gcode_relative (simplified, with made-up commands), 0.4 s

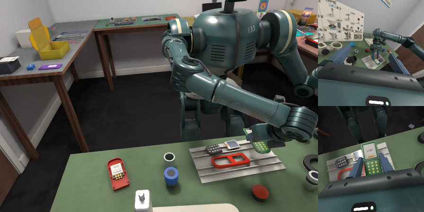R 426 -10 87, -61 3 -79, 4 100 1, 47. L 365 249 292, 67 -72 -19, -67 -69 25, 110. Base. Camera 871 -359 567, -82 5 -58, 10 99 -5

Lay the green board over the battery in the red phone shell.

T1 G91 G1 X0.1 Y-49.2 Z18.3 A0.0 B0.1 C-16.6 S42.5
